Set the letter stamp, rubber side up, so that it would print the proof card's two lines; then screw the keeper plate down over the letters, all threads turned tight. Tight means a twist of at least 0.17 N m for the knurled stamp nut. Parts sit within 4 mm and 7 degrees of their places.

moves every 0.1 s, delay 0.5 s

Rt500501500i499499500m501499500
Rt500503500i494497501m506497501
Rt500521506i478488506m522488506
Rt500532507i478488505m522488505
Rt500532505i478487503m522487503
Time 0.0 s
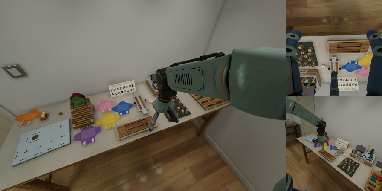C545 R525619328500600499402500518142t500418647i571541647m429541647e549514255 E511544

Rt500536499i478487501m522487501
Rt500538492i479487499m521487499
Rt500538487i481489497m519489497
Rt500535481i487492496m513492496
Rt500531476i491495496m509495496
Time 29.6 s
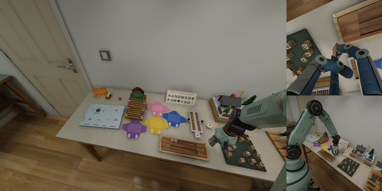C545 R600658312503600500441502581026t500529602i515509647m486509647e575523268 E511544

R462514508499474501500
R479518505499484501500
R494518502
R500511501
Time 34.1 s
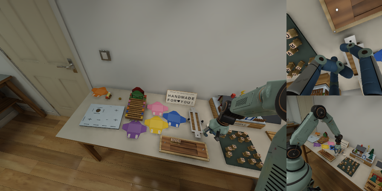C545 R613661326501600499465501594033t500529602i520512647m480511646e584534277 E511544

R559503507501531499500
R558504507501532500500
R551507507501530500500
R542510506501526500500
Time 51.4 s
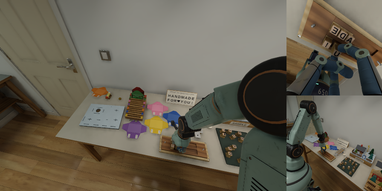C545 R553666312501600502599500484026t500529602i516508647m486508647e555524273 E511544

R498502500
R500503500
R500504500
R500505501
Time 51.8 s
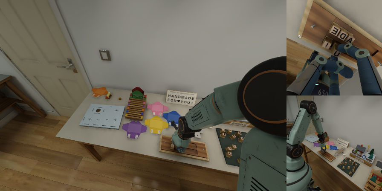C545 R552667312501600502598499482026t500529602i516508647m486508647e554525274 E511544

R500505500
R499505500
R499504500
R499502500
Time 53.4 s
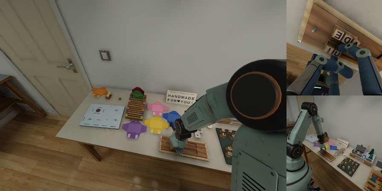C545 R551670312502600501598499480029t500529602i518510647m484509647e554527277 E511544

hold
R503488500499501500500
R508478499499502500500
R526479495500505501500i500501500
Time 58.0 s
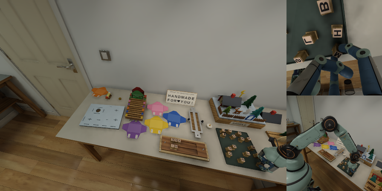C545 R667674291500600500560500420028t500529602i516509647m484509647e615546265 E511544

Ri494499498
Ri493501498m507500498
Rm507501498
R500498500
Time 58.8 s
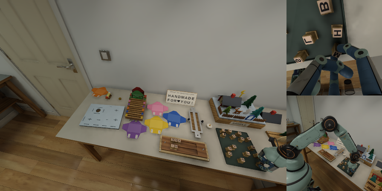C545 R667674291500600500560500420026t500529602i515508647m485509648e615546265 E511544

R473482507500459499500
R464488510500454499500
R458493512500452500500
R454495513500451500500
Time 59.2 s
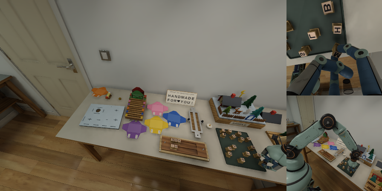C545 R666665292500600500568500426026t500529602i515508647m485509648e611540263 E511544

R452497513499452499500
R451498513499453499500
R450499514500453499500
R449500514500453500500
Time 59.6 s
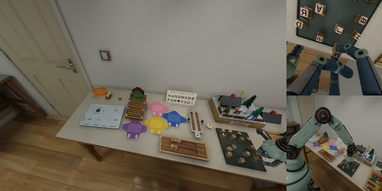C545 R651659296501600501599499484026t500529602i515508647m485509648e601532263 E511544

R448500514499452500500
R449500514499452499500
R449500515500453499500
R448500514499452499500
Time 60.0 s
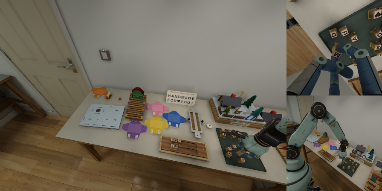C545 R630658302502600502585497553026t500529602i515508647m485509648e589526264 E511544

R450500514499452499500
R450501513499453499500
R452501513499453499500
R454502513499453499500
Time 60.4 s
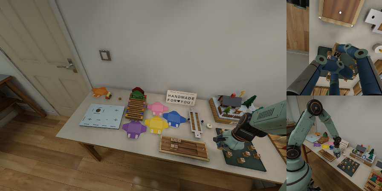C545 R607658308503600502529497596026t500529602i515508647m485509648e578523266 E511544

R457503512499453499500
R462504511499454499500
R472507508499458499500
R482510505500465499500
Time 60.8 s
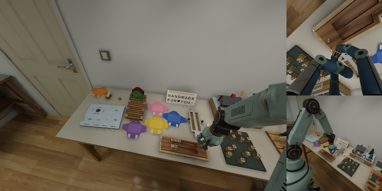C545 R586658314504600503458499591026t500529602i515508647m485509648e568522268 E511544

R492515502500480499500
R498518501500493500500
R500512500
R500504500
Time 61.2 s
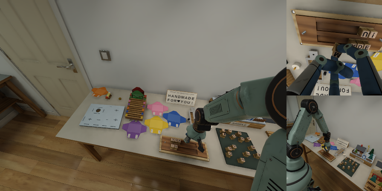C545 R570660318504600503410502544026t500529602i515508647m485509648e562523271 E511544

hold
hold
R498501500499500500500
R496503500
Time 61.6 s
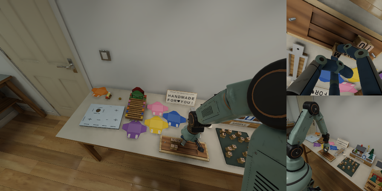C545 R568666319504600504404503527026t500529602i515508647m485509648e561526276 E511544

R496504501499499500500
R498505501
R500505500
R500505500
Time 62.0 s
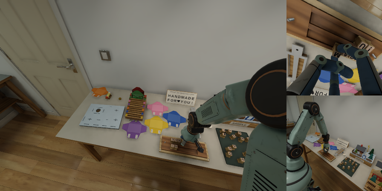C545 R567667319504600503404503527026t500529602i515508647m485509648e561527276 E511544

R499505500
R499504500
R499502500
hold
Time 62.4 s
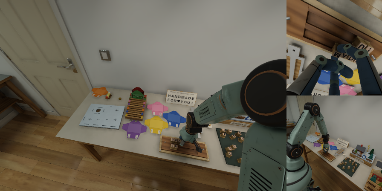C545 R566669319504600502404503526026t500529602i515508647m485509648e561528278 E511544

hold
hold
Ri503501500m498501500
Rm497502500
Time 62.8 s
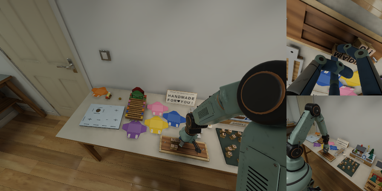C545 R566670319504600502404503526026t500529602i514508647m485509648e561529279 E511544

Ri502502500
Ri502502500
Ri502502500
Ri503502499m499500499
Rm498501499
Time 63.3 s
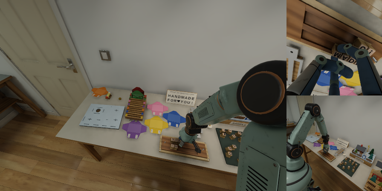C545 R566670319504600503404503526028t500529602i516508647m483510648e561529279 E511544

hold
Rm499500499
hold
hold
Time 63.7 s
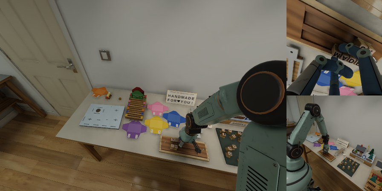C545 R566670319504600502404503526031t500529602i518511647m482511648e561529279 E511544

hold
R501489500500503500500
R506478501500507501500
R524479503500515501500
R542487506500524501500
R554493509500529501500
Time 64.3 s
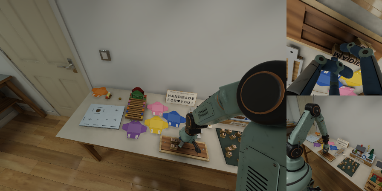C545 R566670319504600502404503526033t500529602i520511646m481511646e561529279 E511544

R558496509500529501500
R559498508500529501500
R559499508501529500500
R559499509501528500500
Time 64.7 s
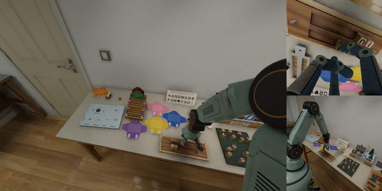C545 R573663320503600502409502542033t500529602i520512646m481511646e565525274 E511544

R559499509500527500500
R560500509500527500500
R560501509500528500500
R558501508500528500500
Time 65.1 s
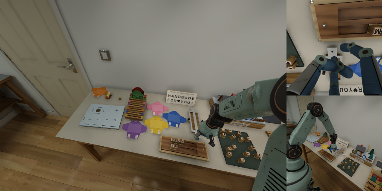C545 R598661324501600501436500577033t500529602i520512646m480511646e577529275 E511544

R559501508500528500500
R558502509500528500500
R557504508500528500500
R551508507500526500500
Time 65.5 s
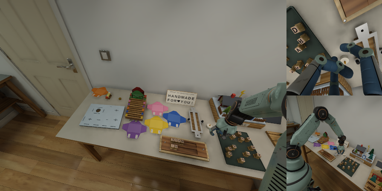C545 R624661327501600501473499596033t500529602i520512646m480511646e589537278 E511544

R540510506501523500500
R525513504501516499500
R512514502500510499500
R504509501
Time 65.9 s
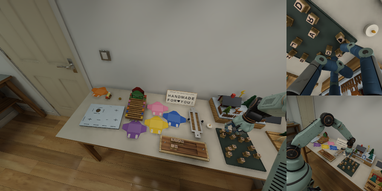C545 R649662331500600500516500599033t500529602i520512646m480511646e603549280 E511544

R501503501
hold
hold
R499505500500501500500
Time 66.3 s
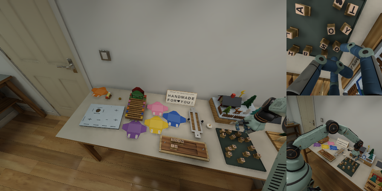C545 R664667333500600500544500590033t500529602i520512646m480511646e610559282 E511544

R499510499
R500511499
R500510500
R500508500
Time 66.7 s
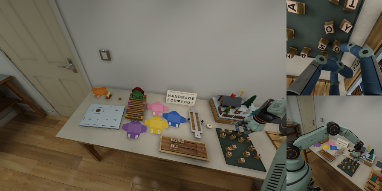C545 R665668333500600500546500589033t500529602i520512646m480511646e611560282 E511544

R500505500
hold
hold
hold
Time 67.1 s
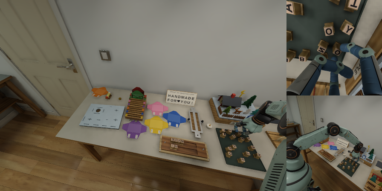C545 R665673333500600500547500588033t500529602i520512646m480511646e611562283 E511544

Ri497499501m503499501
hold
hold
Ri497498500m503498500
Ri497498499m504497499
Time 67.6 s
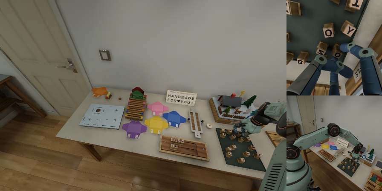C545 R665674333500600500547500588033t500529602i520512646m480511646e612563283 E511544

Ri497497499
Ri496498500m504498499
Ri497498500m505498499
Ri496499499m505498498
